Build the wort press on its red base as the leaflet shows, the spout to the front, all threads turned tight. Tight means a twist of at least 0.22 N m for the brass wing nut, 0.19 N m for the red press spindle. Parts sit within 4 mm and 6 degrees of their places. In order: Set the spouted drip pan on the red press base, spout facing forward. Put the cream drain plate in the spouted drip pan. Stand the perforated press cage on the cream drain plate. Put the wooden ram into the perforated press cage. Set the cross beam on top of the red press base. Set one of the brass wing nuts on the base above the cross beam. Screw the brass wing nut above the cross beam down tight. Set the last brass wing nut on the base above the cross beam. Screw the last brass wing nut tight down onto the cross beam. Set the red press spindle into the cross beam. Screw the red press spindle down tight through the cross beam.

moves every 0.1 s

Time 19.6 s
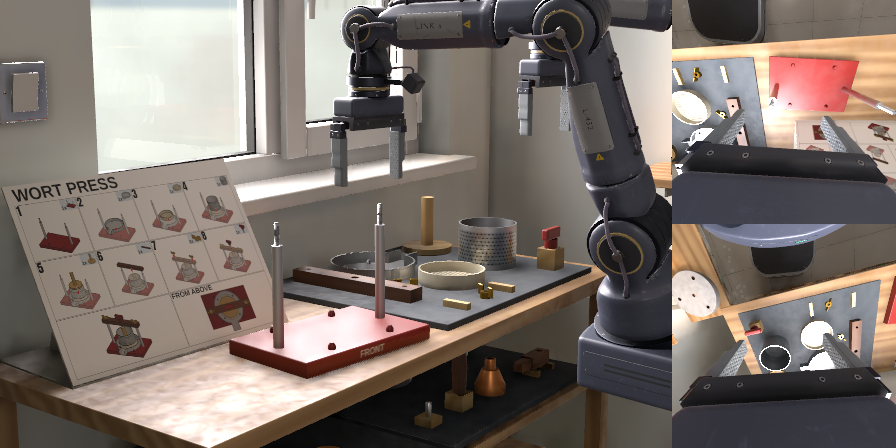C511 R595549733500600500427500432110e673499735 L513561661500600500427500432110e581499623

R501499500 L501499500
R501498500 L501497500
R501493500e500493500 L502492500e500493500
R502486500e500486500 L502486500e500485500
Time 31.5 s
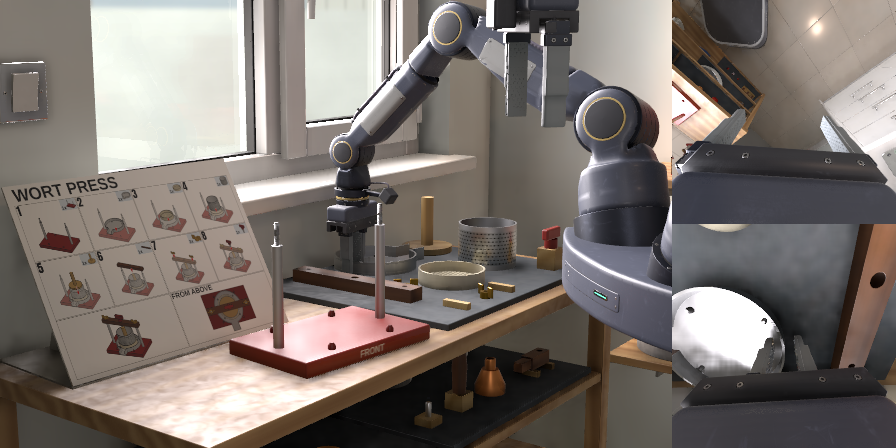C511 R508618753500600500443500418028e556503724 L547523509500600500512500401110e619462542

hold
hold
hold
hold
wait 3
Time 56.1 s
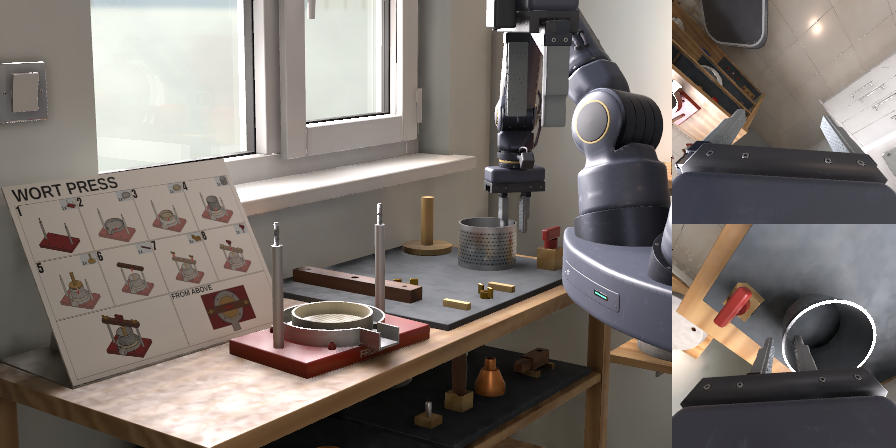C511 R589604774500600500402500482028e586482728 L547523509500600500512500401110e618462542

hold
hold
R501499500500500500472
hold
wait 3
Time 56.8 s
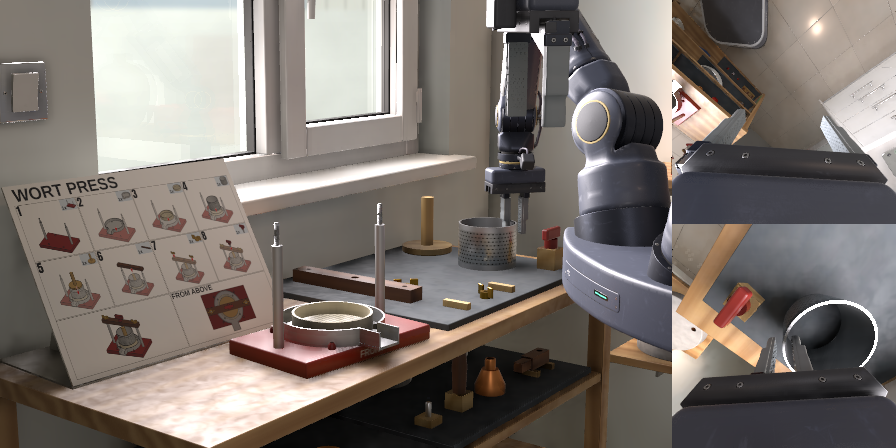C511 R589604774500600500402500482014e586482728 L547523509500600500512500401110e618462542

hold
hold
hold
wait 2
R500493499
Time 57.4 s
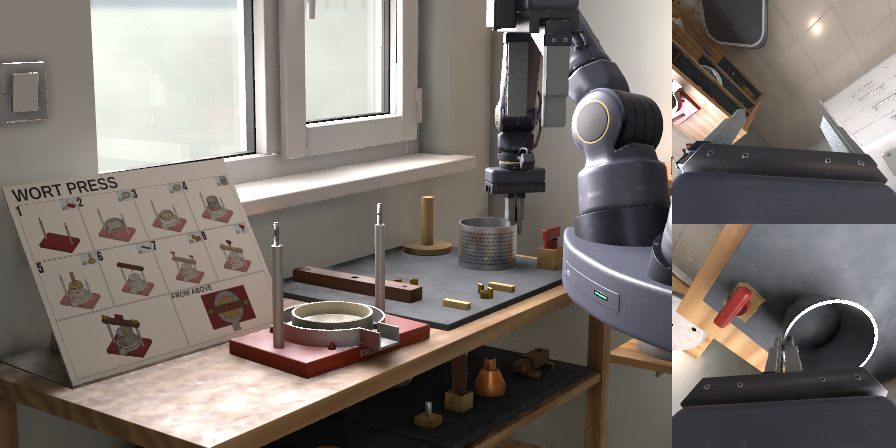C511 R589604774501600500402500482003e586482728 L547523509500600500512500401110e618462542

R500485498
R497471495500498501500
R493459490500497501500
R487455482500495500500
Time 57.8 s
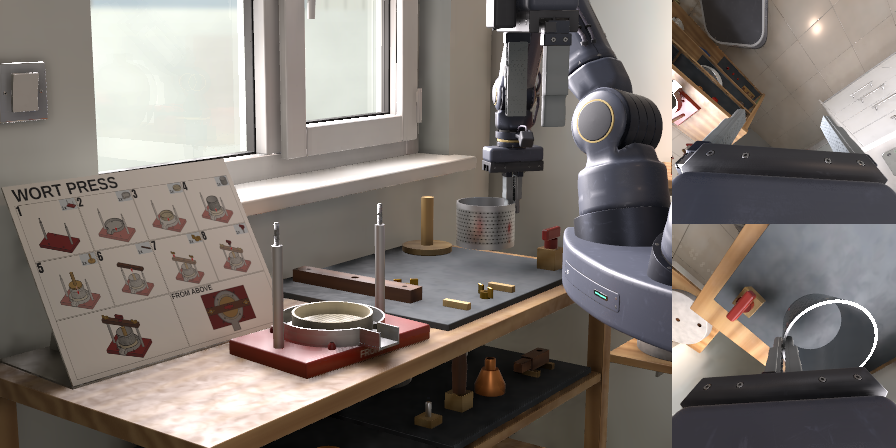C511 R586590771500600500402500479003e589475721 L547523509500600500512500401110e618462542

R481457474500492500500
R476462468500490501500
R474467464500489501500
R471471460499488500500
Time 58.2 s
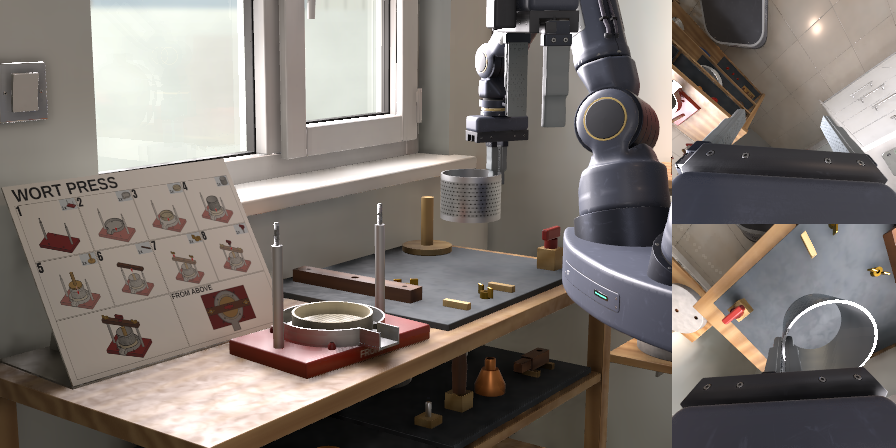C511 R576575757500600501407501464003e600464707 L547524509500600500512500401110e618462542

R470475460499488500500
R468478459499488501500
R468480458500488501500
R469481457500487501500
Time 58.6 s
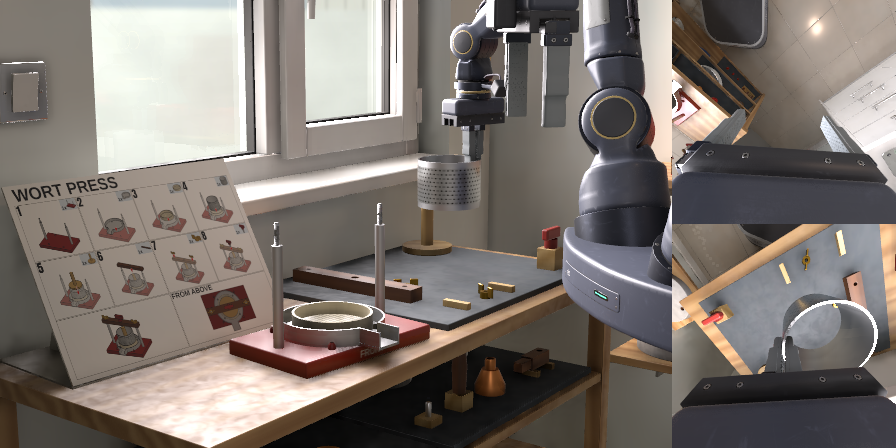C511 R562566740501600501415501448003e611461701 L547524509500600500512500401110e618462542

R469481458499487501500
R468481457499487501500
R468482457499487500500
R467482457499487500500
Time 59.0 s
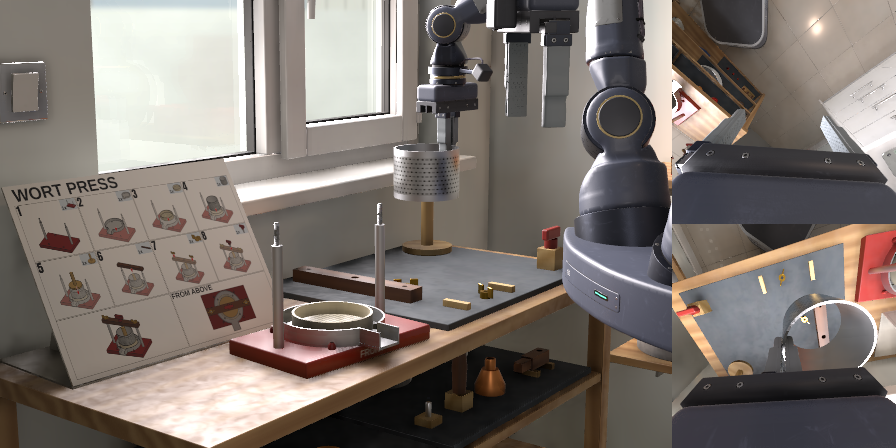C511 R548559721501600501427501432003e613461701 L547524509500600500512500401110e618462542

R468482458499487501500
R468481457499487501500
R469482458499487500500
R469482458500487500500
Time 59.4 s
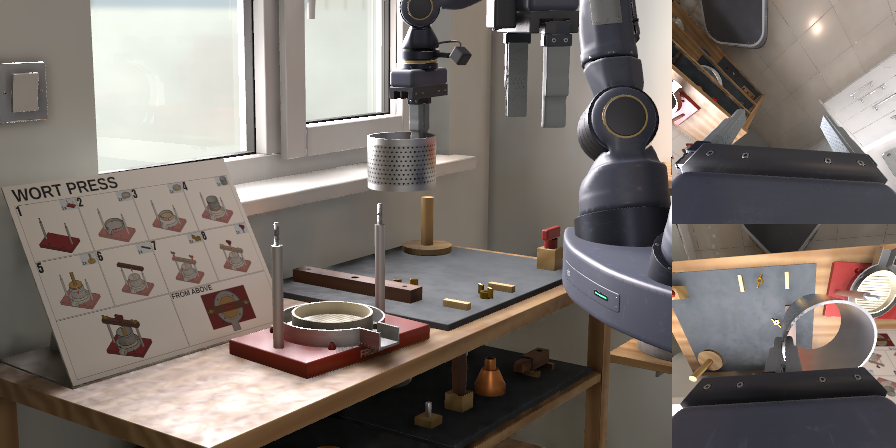C511 R534551703501600501441501419003e606461702 L547524509500600500512500401110e618462542

R468482457500487501500
R468482456499487501500
R469483457499487501500
R468486457499487501500
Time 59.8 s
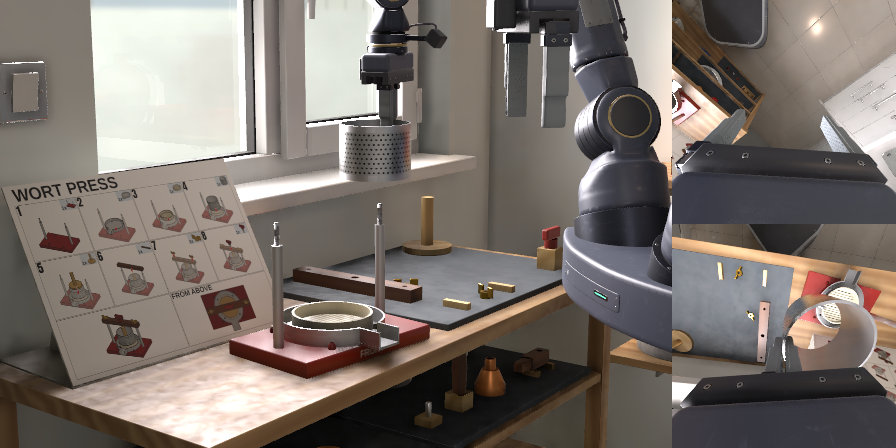C511 R520544685500600501458501409003e594462700 L547524509500600500512500401110e618462542

R468492457499487500500
R467501457499487500500
R469512458499487501500
R474526464500489501500
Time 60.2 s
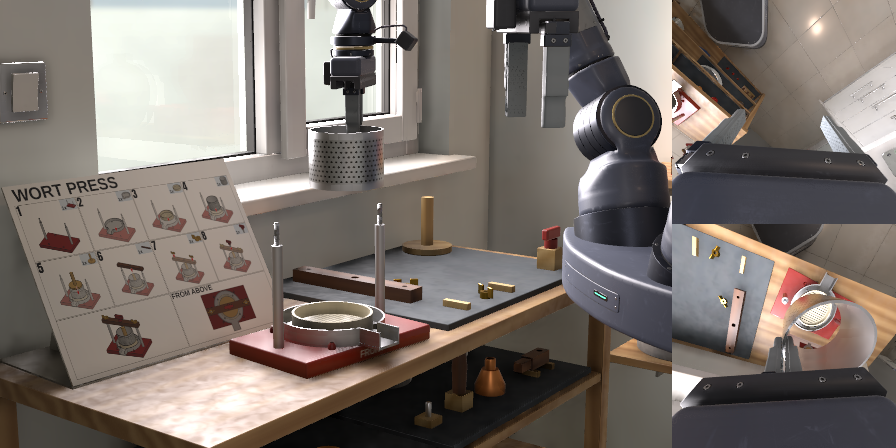C511 R506547666501600501476501403003e578466694 L547524509500600500512500401110e619462542

R479538472500491501500
R486547482499494501500e468517493
R492552489499496501500
R497555495
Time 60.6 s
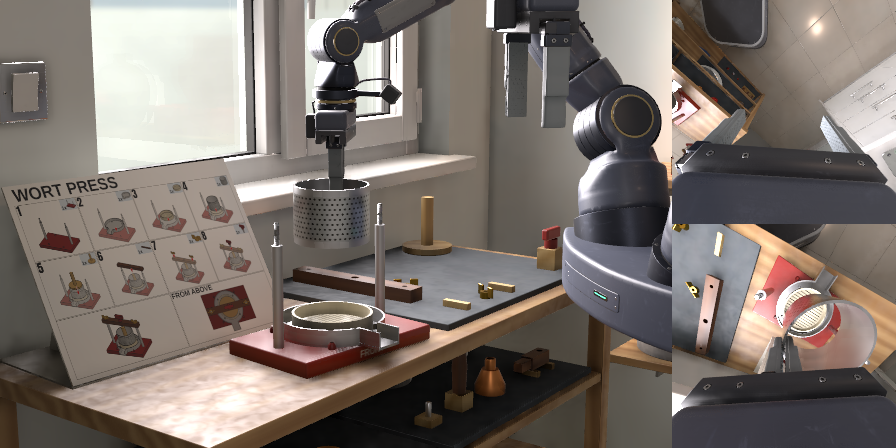C511 R500568659500600501484501401003e564473690 L547524509500600500512500401110e619462542

R500553499
R501548501499500500500
R501540501
R501528502
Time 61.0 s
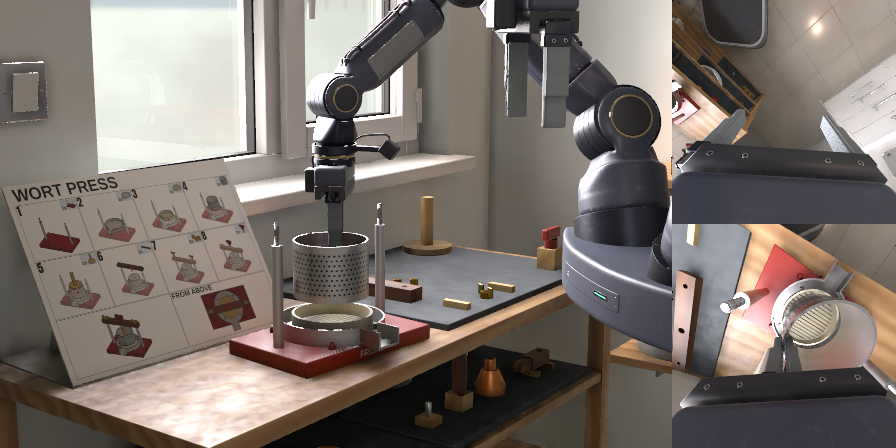C511 R499587659500600501484501401003e555480687 L547524509500600500512500401110e619462542

R502517501
R502508501
hold
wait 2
R501499500
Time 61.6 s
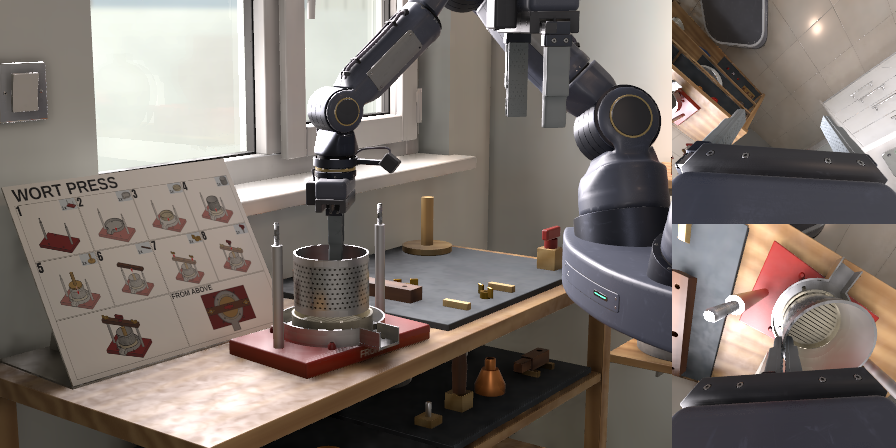C511 R500591659500600501484501401003e553482687 L548524509500600500512500401110e619462542

R501501500499500500500
R501503500
R501504500
R501504501
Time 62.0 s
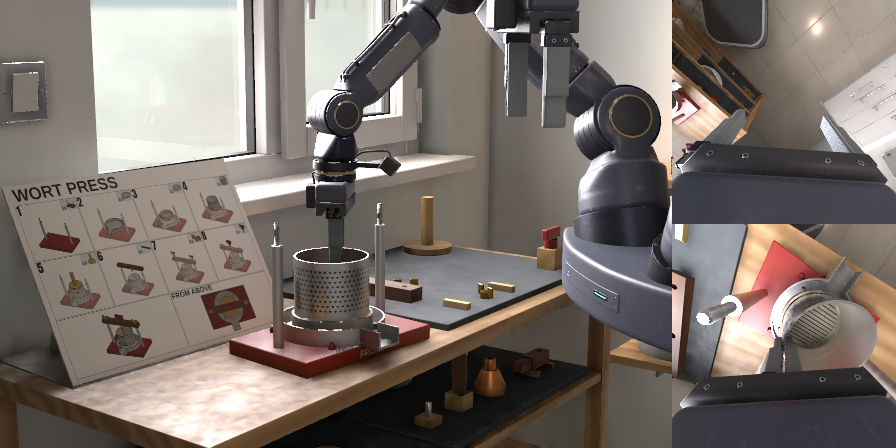C511 R500592659500600500484500401003e552482687 L547524509500600500512500401110e619462542

R501504501
R501504500
R501504500
R501504500
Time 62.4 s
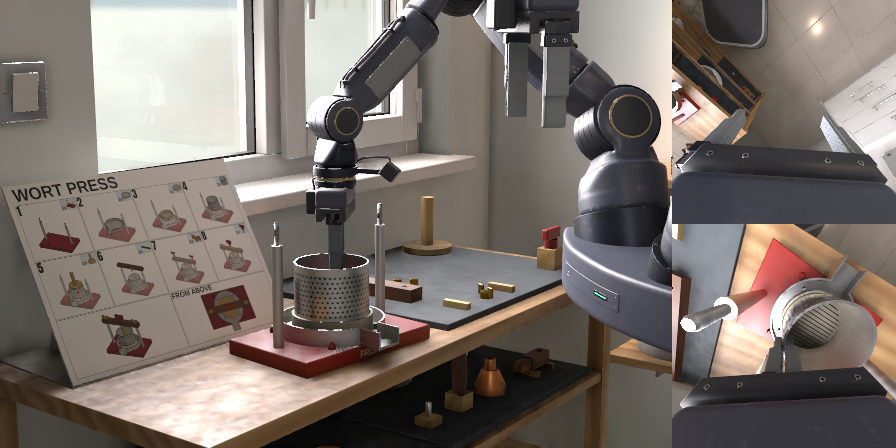C511 R500595659500600500484500401003e551483686 L547524509500600500512500401110e619462542

R501504501
R501504501
R500504500
R500504500
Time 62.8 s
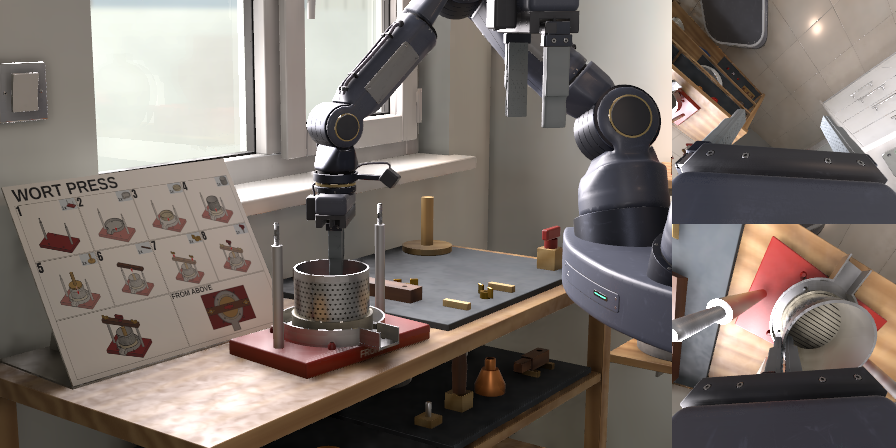C511 R500597659500600500484500401003e550485686 L547524509500600500512500401110e619462542

R501503500
R501502501
R501499501
hold
R501499500
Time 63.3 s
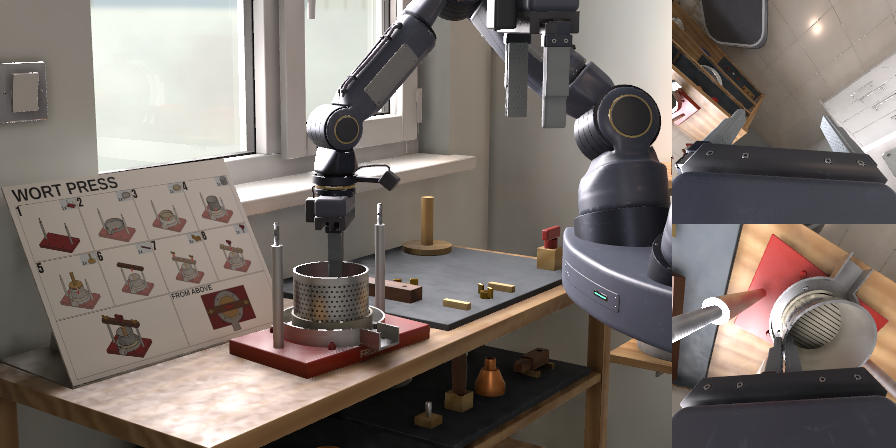C511 R499598659500600500484500401003e549485686 L547524509500600500512500401110e619462542

hold
hold
hold
R501499500500500500517
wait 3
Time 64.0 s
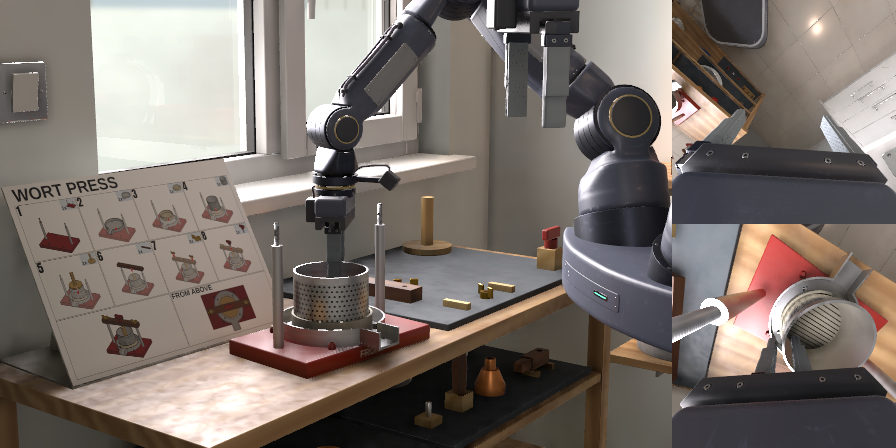C511 R499598659500600500484500401020e549485686 L547524509500600500512500401110e619462542

R501500501
hold
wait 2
R501493501
R501485501500500500535
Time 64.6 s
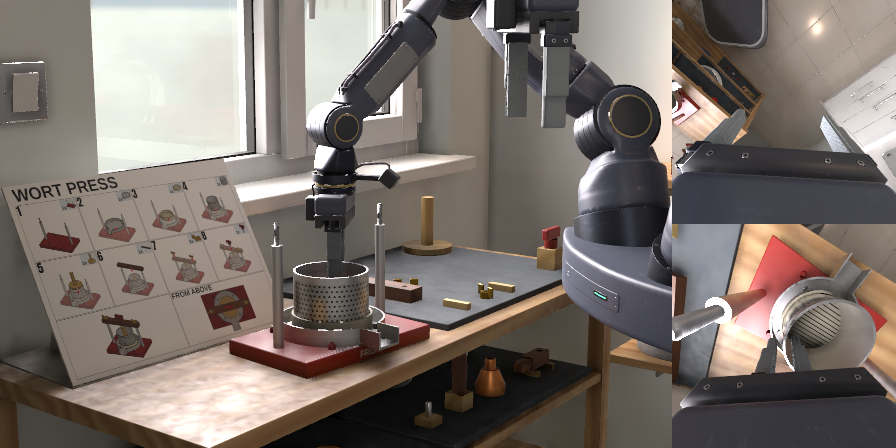C511 R499596659500600500484500401020e550485686 L547524509500600500512500401110e619462542

R502478502
R503475507
R508477522500501500500
R513481538
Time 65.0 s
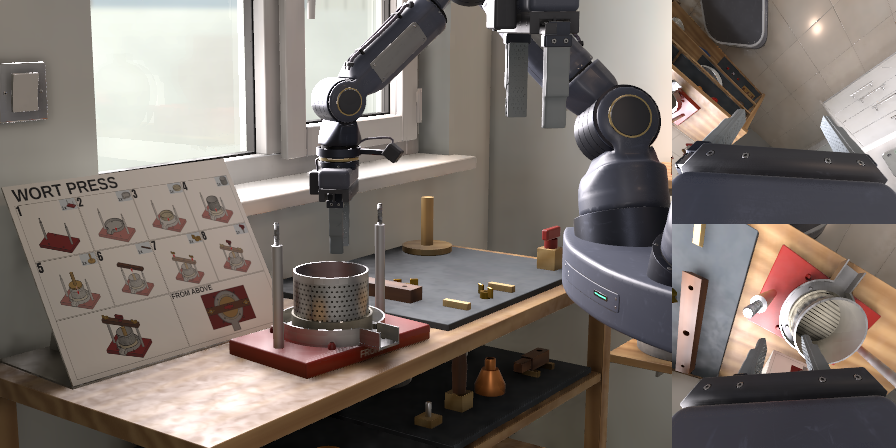C511 R502587665500600500483500401055e556479690 L547524509500600500512500401110e619462542

R517487548500502500500
R518491552
R518494552500502500500
R518495552
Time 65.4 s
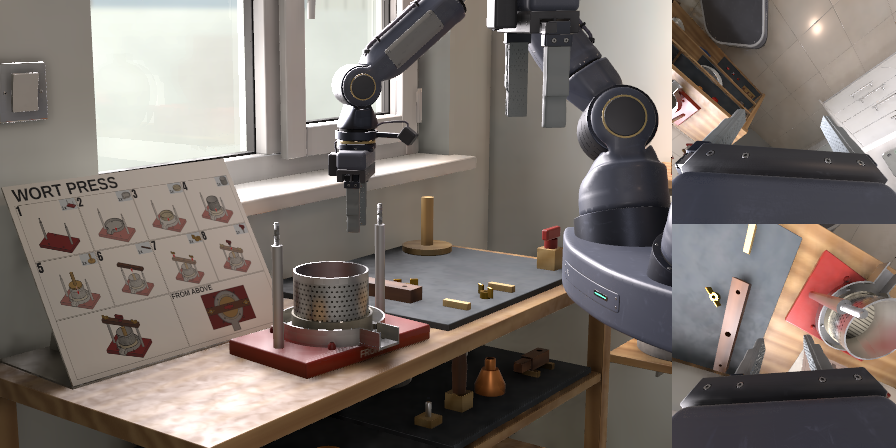C511 R509583687500600500481500402055e566474700 L548524509500600500512500401110e619462542

R518496553500502500500
R518497554500502500500
R518497552500502500500
R518497553
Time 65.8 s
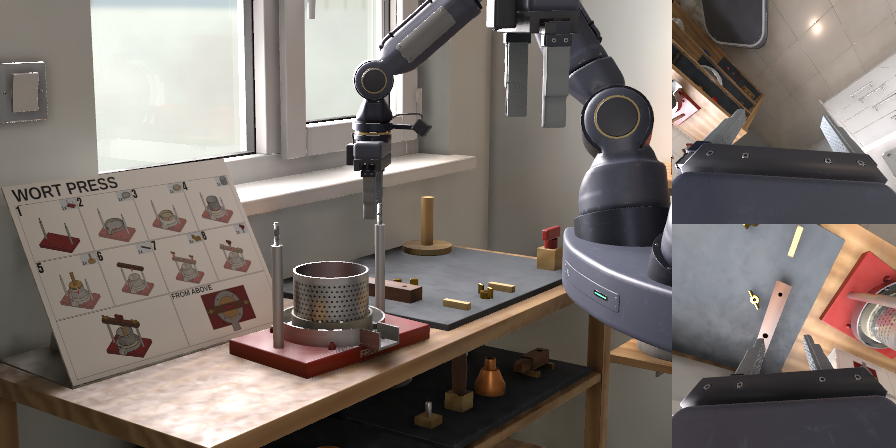C511 R517582710500600499478499402055e575472707 L547524509500600500512500401110e619462542

R519497554500502500500
R518497553
R518497553501502499500
R518497552501502500500
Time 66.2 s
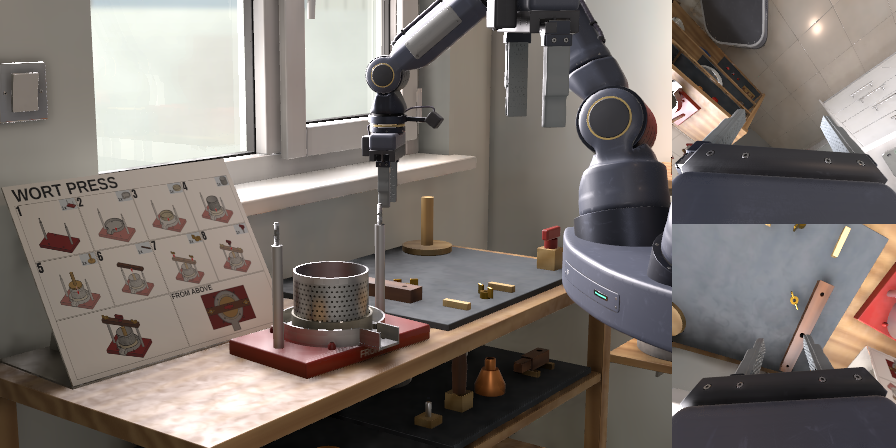C511 R524581732500600500476500403055e581472712 L547524509500600500512500401110e618462542

R519497552500502500500
R519497552500502500500
R519497554
R519498554501502500500
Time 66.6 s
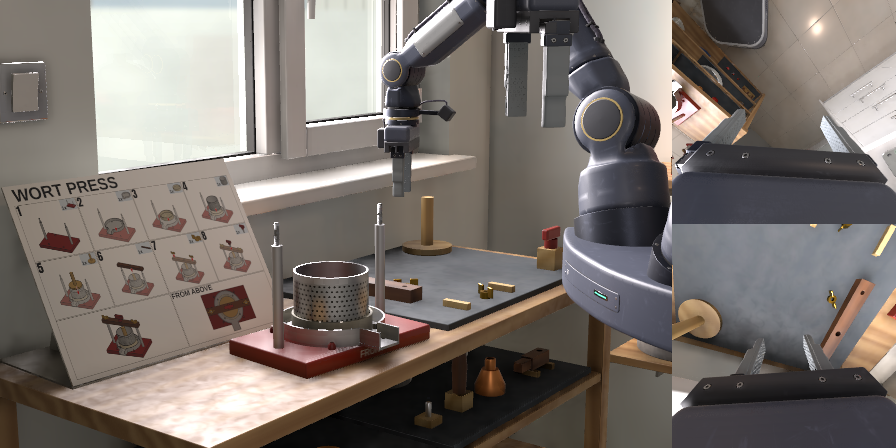C511 R532580755500600499474499404055e583474718 L547524509500600500512500401110e618462542

R518498552501502500500
R518497553500502500500
R518497553500502500500e502516521
R518499552500502500500
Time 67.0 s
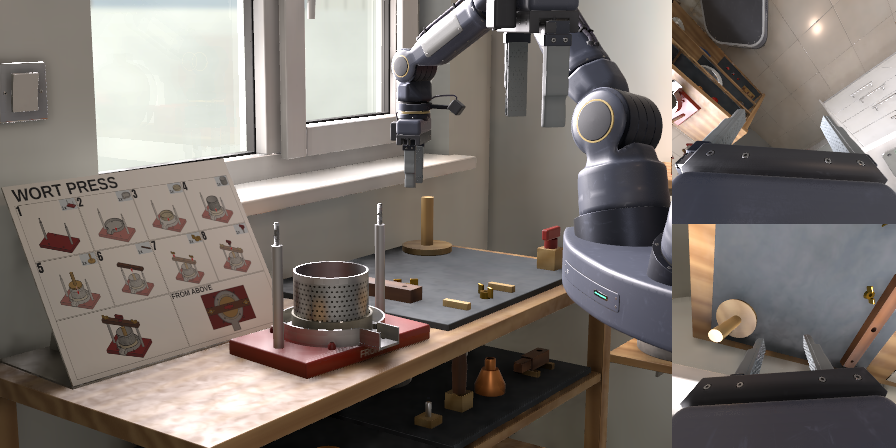C511 R540579777500600499471499404055e584480725 L547523509500600500512500401110e618462542

R519500552501502500500
R519502553501502500500
R517505549
R515508543500502500500
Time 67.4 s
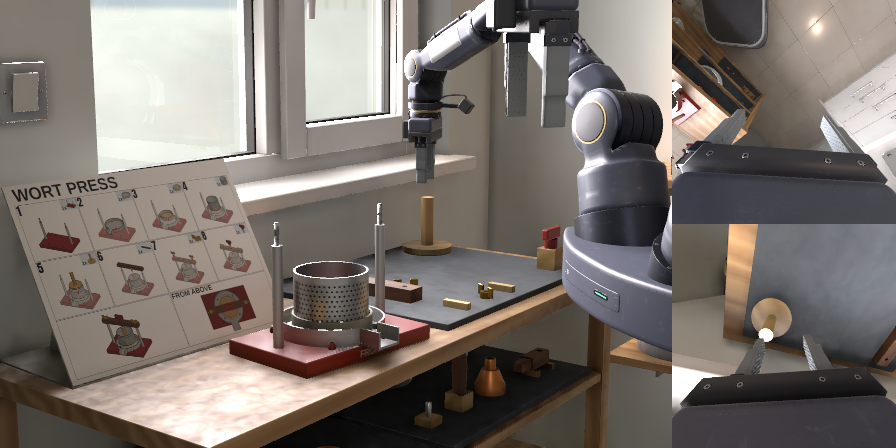C511 R547581799500600500468500405055e583491736 L547523509500600500512500401110e618462542

R511509528
R506509514
R503505505
hold
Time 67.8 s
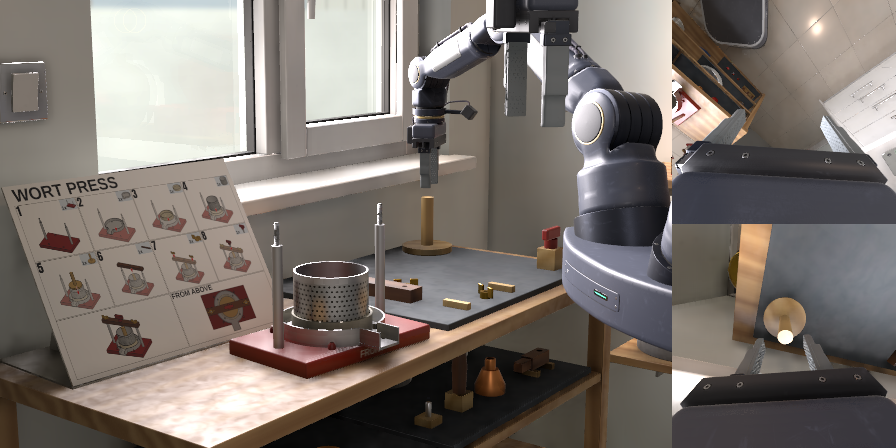C511 R549584805500600499468500405055e583498741 L547523509500600500512500401110e618462542

hold
hold
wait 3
R501499498
hold
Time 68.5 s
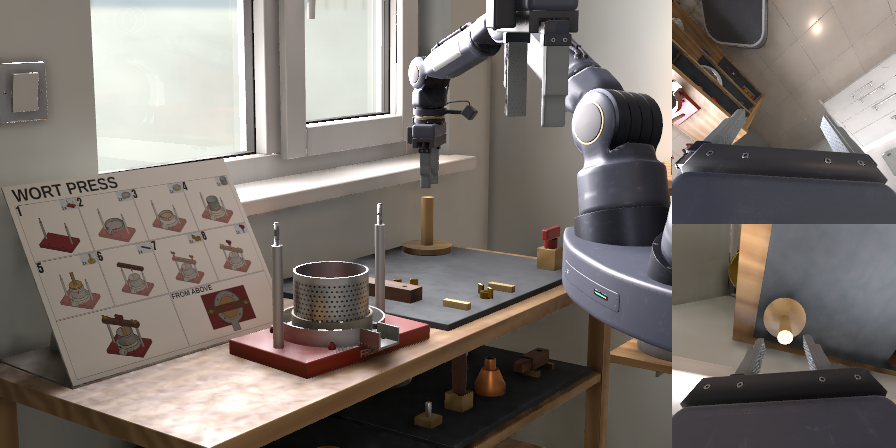C511 R549584805500600500467500405055e583498740 L547523509500600500512500401110e618462542

hold
hold
R500503500
R499508500
R499514499
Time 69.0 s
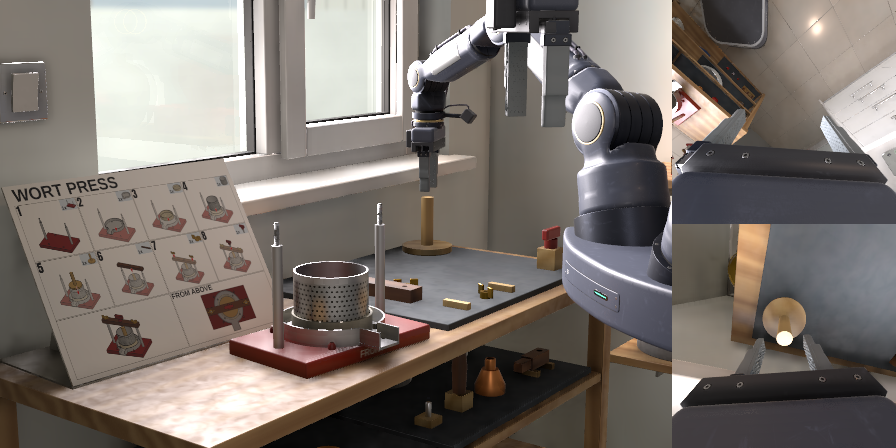C511 R548587805500600500467500405055e582499741 L547523509500600500512500401110e618462542

R499517499
R500519499
R501517500
R502514500
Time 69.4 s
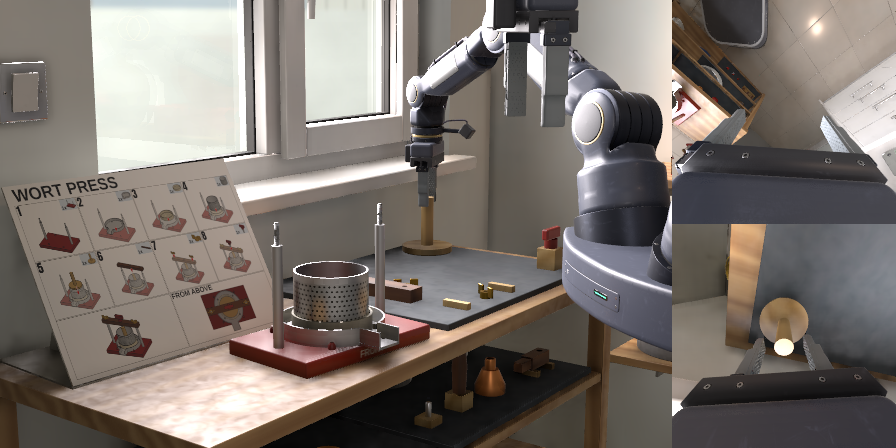C511 R548595805500600500467500405055e581502742 L547523509500600500512500401110e618462542

R501511499
R501505499
hold
hold
R501499500500500500460
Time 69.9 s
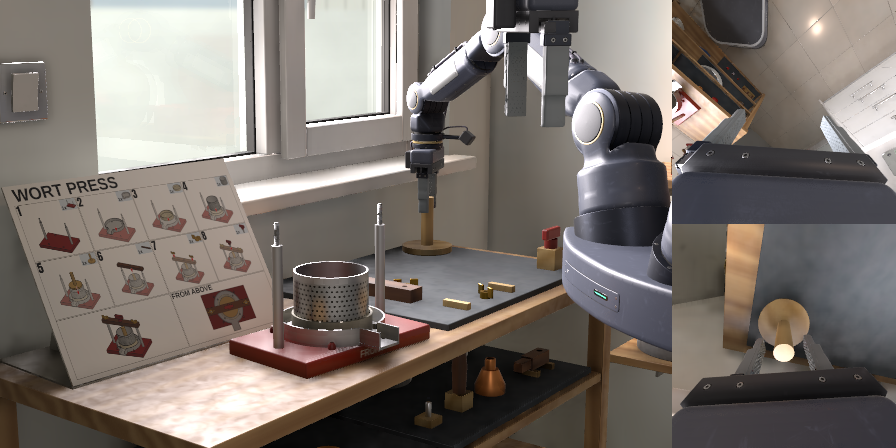C511 R548597805500600500467500405055e581504743 L547523509500600500512500401110e618462542

R501499500500500500460
R501499499500500500460
R501499499500500501460
R501499499500500501465
